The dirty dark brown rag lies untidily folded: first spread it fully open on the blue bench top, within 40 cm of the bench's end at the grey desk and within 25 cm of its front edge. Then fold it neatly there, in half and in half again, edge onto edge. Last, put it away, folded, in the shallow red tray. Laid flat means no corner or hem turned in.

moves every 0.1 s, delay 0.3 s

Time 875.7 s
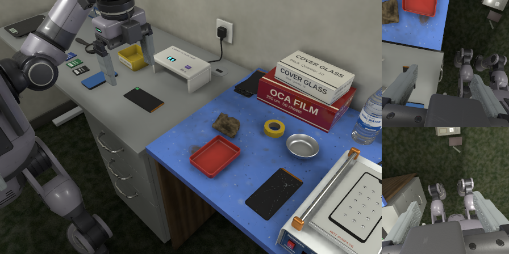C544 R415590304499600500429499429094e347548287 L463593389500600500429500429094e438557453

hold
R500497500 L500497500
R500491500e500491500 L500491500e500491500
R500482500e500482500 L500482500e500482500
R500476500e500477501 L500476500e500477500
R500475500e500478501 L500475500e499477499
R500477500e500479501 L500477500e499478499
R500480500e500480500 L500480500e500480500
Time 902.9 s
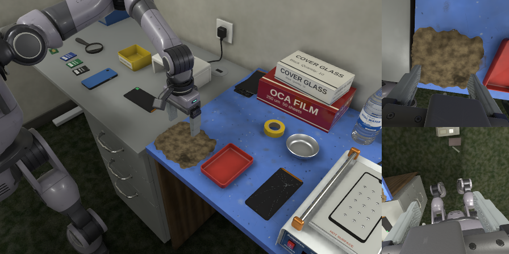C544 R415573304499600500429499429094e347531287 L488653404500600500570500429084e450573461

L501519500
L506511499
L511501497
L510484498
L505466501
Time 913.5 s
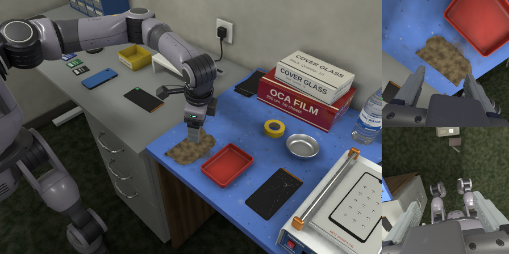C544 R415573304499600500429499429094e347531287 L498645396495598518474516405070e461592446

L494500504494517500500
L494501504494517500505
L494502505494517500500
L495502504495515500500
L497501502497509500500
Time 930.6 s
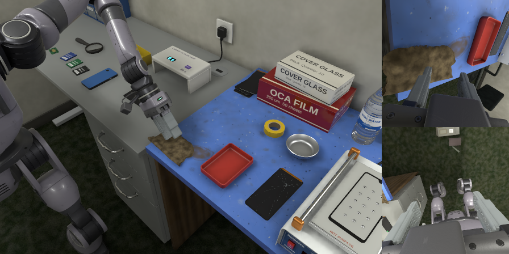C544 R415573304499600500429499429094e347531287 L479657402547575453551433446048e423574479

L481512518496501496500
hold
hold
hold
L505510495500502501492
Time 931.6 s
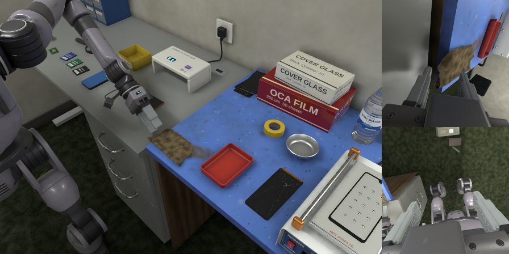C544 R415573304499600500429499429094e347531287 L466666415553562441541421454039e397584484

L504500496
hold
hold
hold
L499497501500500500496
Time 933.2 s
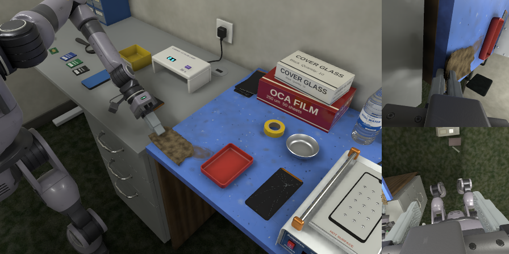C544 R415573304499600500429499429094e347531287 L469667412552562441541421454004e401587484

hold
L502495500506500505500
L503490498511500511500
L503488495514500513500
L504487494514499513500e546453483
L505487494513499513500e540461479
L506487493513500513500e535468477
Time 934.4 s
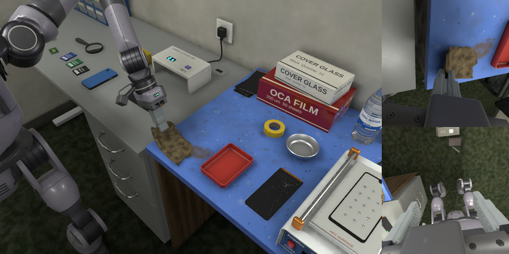C544 R415573304499600500429499429094e347531287 L472657409529590468560457432004e430558471

L511492489514500513500
L511497489513499513500
L512502489514499513500
L512506490514499513500
L511507490514499513500e526557466
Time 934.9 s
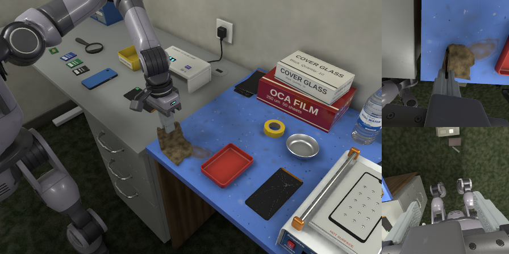C544 R415573304499600500429499429094e347531287 L478652403506600493566491426004e444568465

L510509489514500513500e524548459
L510511489514500513500e521539455
L509512491514500513500e518527456
L507512493514500513500e516514458
L505511494514500513500e517500459
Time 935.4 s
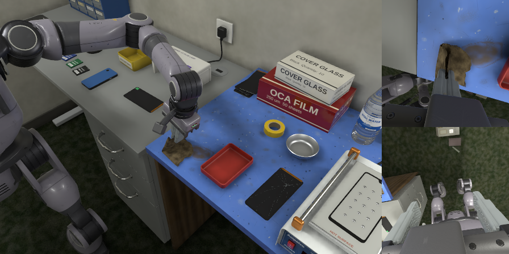C544 R415573304499600500429499429094e347531287 L484655395480596521565529429004e458597449

L504510494514500513500e517489458
L503508496513500513500e515485458
L502506498512500512500e511486459
L502503500508500507500e505493474
hold
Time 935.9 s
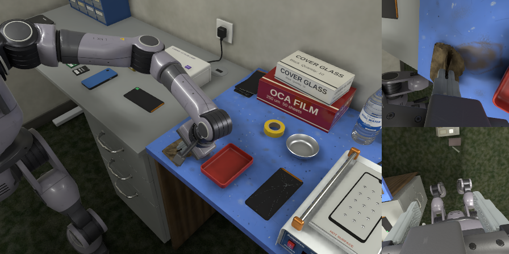C544 R415573304499600500429499429094e347531287 L487661392460581543555558440004e467603425

hold
hold
hold
L500500501500500500523
hold
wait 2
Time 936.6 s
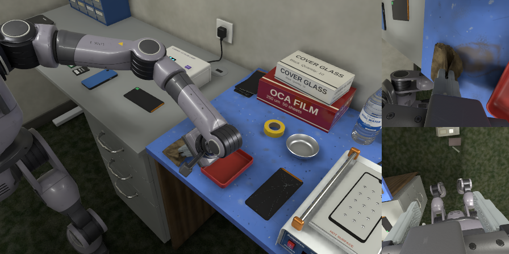C544 R415573304499600500429499429094e347531287 L488662391452571552548571448004e469599414

hold
hold
L500499499
L503490496e503489495
L506480493499501500500e505479492
L506481495496506500500e503477499
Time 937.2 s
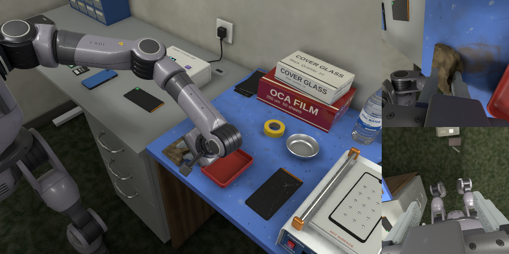C544 R415573304499600500429499429094e347531287 L488662392452571552548571448027e469599414

L503489499492513500503e502479507
L502493501491516500503e500483512
L502492501491516500500
L502492500491516500500
L501493500490516500500
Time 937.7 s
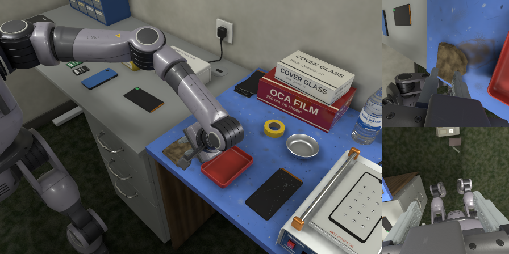C544 R415573304499600500429499429094e347531287 L490655390457574552543567440027e470590414

L501493500490516500500
L501492501490516499500
L501492501490516499500
L500493501491516500503
L500493501491516500500
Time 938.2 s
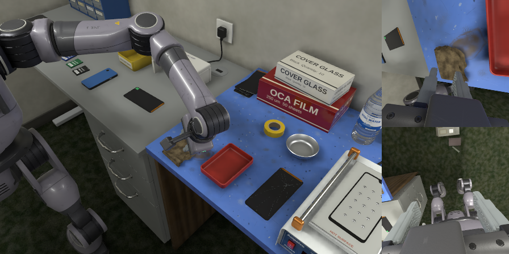C544 R415573304499600500429499429094e347531286 L490652390470582549523556421030e470586422

L499493501491516500504
L498493502491516500500
L497494502490516500500
L497495503490516500500
L497496504491516500500
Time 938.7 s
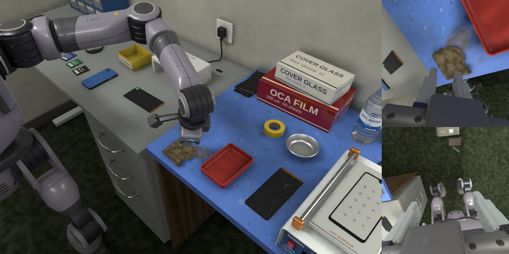C544 R415573304499600500429499429094e347531286 L490647390485591540494539408034e467583432

L496497504491516500500
L495498504491516500503
L495499504490516500500
L495500504490516500504
L495501504491516500500
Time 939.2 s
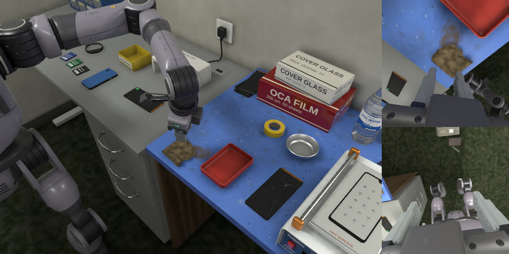C544 R415573304499600500429499429094e347531286 L489645392495597526466522409034e463583443

L494501504491516500500
L494502504490516500500
L495502503491515499500
L497501502495509499500
L499500501498503500500
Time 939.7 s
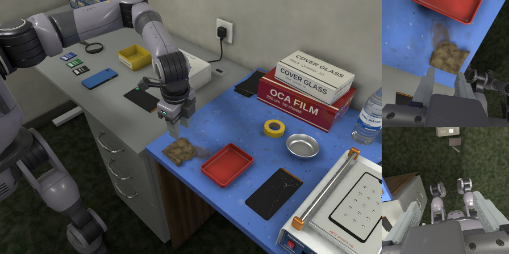C544 R415573304499600500429499429094e347531286 L486645394499600509439507421038e456583454

hold
hold
L502515498500501500500
L503529497500503500500
L502533497500503500500
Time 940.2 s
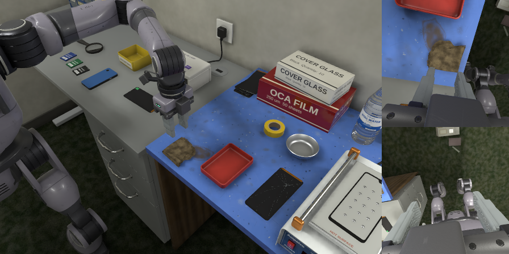C544 R415573304499600500429499429094e347531286 L484645395500600500429500430038e452583459

L501529498500503500500
L500524499500503500500
L500520500500503500500
L501518500
L499517499
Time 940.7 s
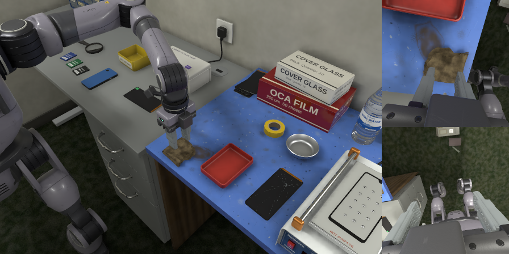C544 R415573304499600500429499429094e347531286 L485658394500600500426500433038e454585457

L494511494500498500500
L490504490500496500500
L486502487500496500500
L487500487500496500500
L491490492500497501500
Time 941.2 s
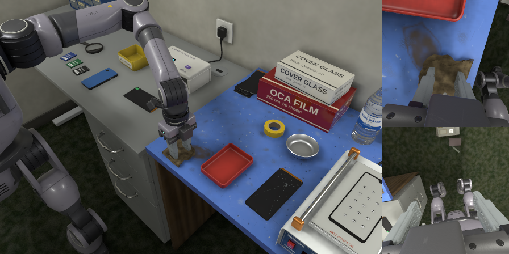C544 R415573304499600500429499429094e347531286 L484666393500600500425500434037e456586454

L496479497501499500504
L497478497505500495500
L495485495510500490506
L493491492513500488500e515498480
L492495491513499488509e518497474
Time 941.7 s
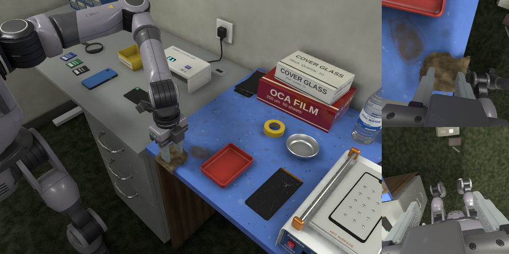C544 R415573304499600500429499429094e347531286 L479662388500600501428501430038e457586453

L492498490513499488500
L491500491513500488503
L491502491513500488500
L491504491513500488503
L491505491513500488500
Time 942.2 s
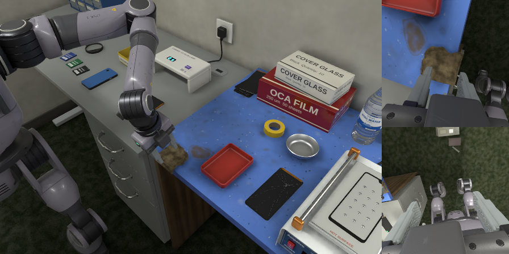C544 R415573304499600500429499429094e347531287 L476657385521595521432530433047e463585442

L492505492512500489500
L495503495507500493500
hold
hold
hold
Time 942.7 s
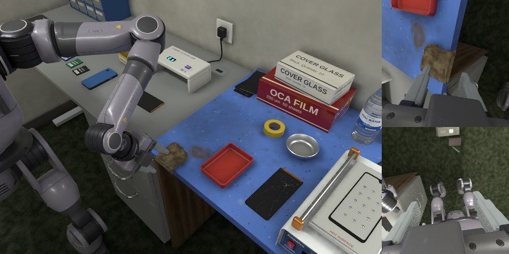C544 R415573304499600500429499429094e347531287 L471659380542581542442559444053e470589421

L504508505500501500500
L508515510500502500500
L509517512500502500500
L508514509500502500500
L505508505
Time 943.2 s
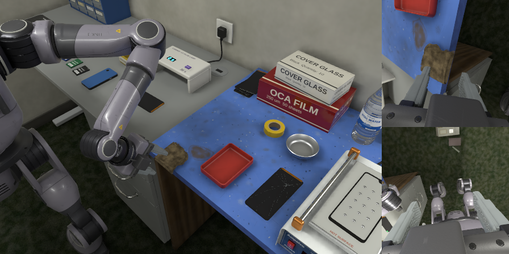C544 R415573304499600500429499429094e347531287 L471660380545579543444562445053e470590419

hold
L500500500
L500500500500500500460
L500500500500500500460
L500500500500500500460
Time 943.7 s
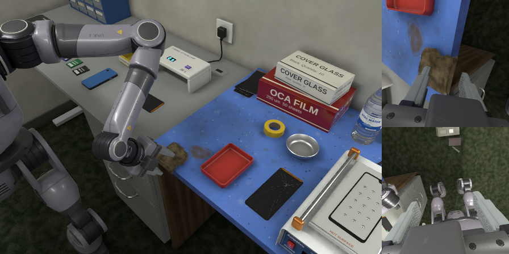C544 R415573304499600500429499429094e347531287 L474666384546579542442562447053e469591423

hold
L500500500500500500460
L500500500500500500494
L500500500500500500494
L500500500500500500494
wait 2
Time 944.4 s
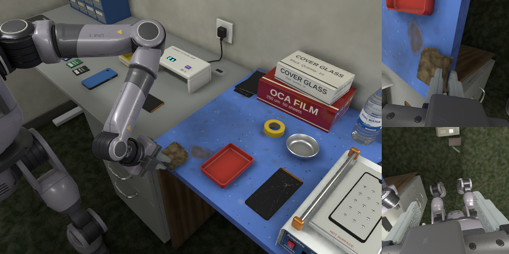C544 R415573304499600500429499429094e347531287 L475666384546579542442562447012e469591423

hold
L500501500500500500490
hold
hold
hold
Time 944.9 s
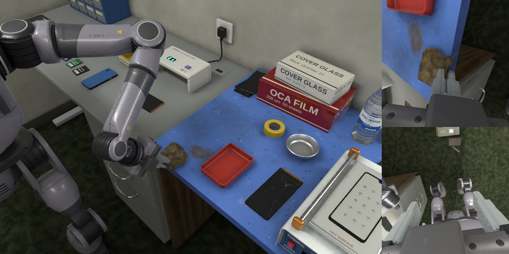C544 R415573304499600500429499429094e347531287 L475666384546579542442562447006e469591423

L504480500e500487504
L509460500501500499500
L517453498502500498500
L524458495503500498500
L533466491503500498500
L539474488502500498500
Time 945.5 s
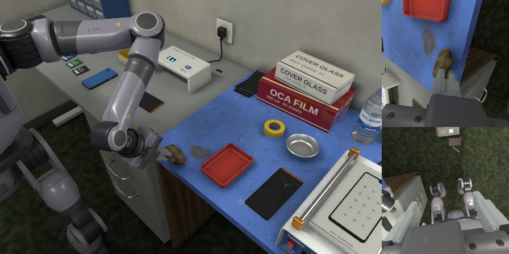C544 R415573304499600500429499429094e347531287 L477655384547578542443563447005e469587425

L545483488502500498500
L548491490502500497500
L548500493502501497500e503498484
L546506497502501497500e503500485
L539510503e502504490
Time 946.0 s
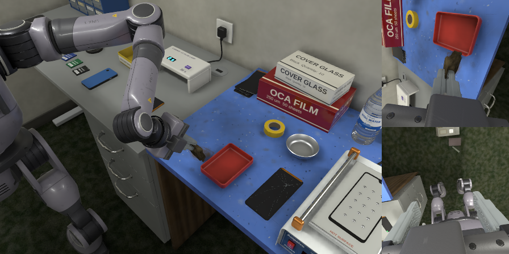C544 R415573304499600500429499429094e347531287 L497641378548575546445567450005e470581423

L530512508501500498500e501506495
L516509508e500503499
L505503503
L500500500
hold
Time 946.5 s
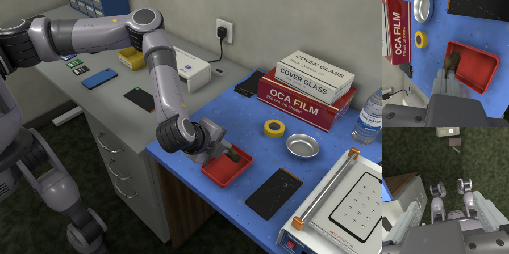C544 R415573304499600500429499429094e347531286 L517644378551571548447570452005e471582417

hold
hold
hold
hold
hold
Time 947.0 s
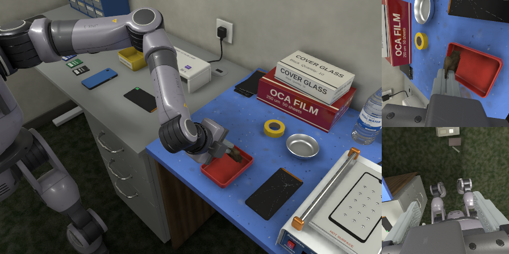C544 R415573304499600500429499429094e347531287 L518645378552571548448570452005e470582417

hold
hold
hold
hold
L502506505
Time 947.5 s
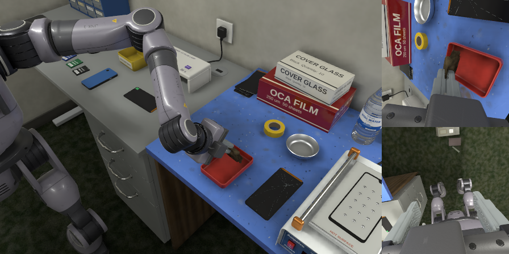C544 R415573304499600500429499429094e347531287 L518645378552571548448570452005e470582417

L505512509
L505515508
L503515504
L498514498
L493513494
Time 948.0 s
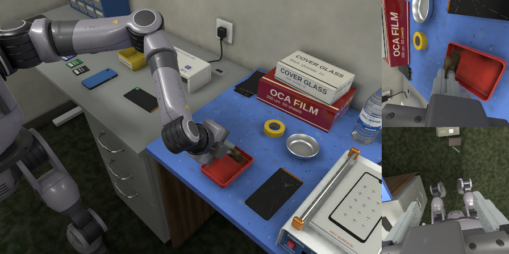C544 R415573304499600500429499429094e347531287 L519648381552571548448570452005e470583418

L491513491
L491515491
L493515492
L495515494
L496514496
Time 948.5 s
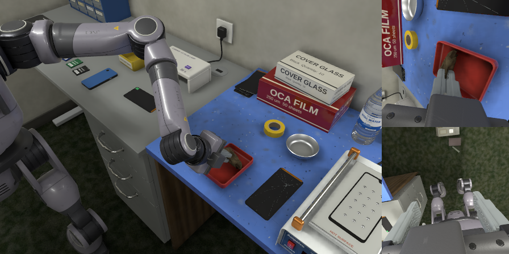C544 R415573304499600500429499429094e347531287 L517656378552571548448570452005e471586416

L498512498
L499507499
hold
hold
hold
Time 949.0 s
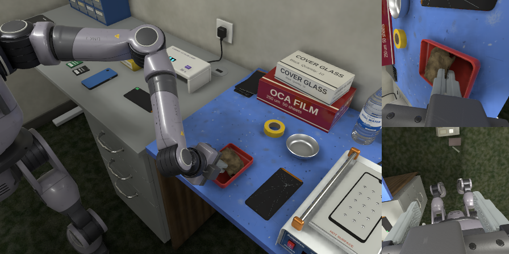C544 R415573304499600500429499429094e347531287 L515663376552571548448570452005e471590412

L500500500501500500511
hold
hold
hold
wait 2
L498497498
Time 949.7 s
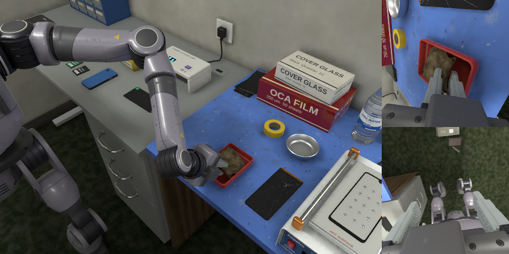C544 R415573304499600500429499429094e347531287 L514663376552571548448571452016e471590411

L495492495
L492488492
L491488491
L492482491500500500508e501490497
Re500498501 L492472492e501485501
L492464493500500500516e501484504
